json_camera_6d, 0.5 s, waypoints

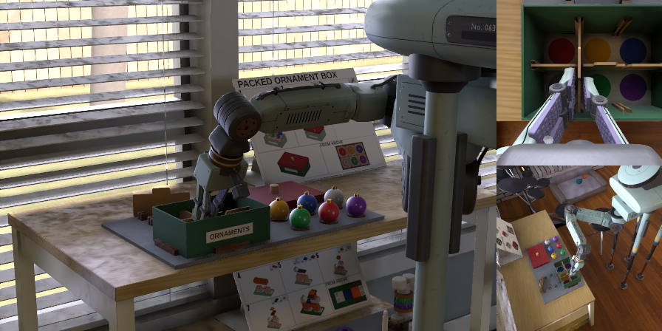R -83 103 1631, -26 78 57, 82 -13 56, 11. Base. Camera 558, 0 -97 -24
{"arm": {"position": [-0.083, 0.103, 1.631], "rotation": [-0.509, -0.613, 0.605, 0.821, -0.134, 0.555], "gripper": 0.011}, "base": [0.000, 0.000, 0.000]}

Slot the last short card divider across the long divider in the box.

{"arm": {"position": [-0.093, 0.044, 1.646], "rotation": [-0.613, -0.594, 0.521, 0.726, -0.161, 0.669], "gripper": 0.020}, "base": [-0.001, 0.000, 0.000]}
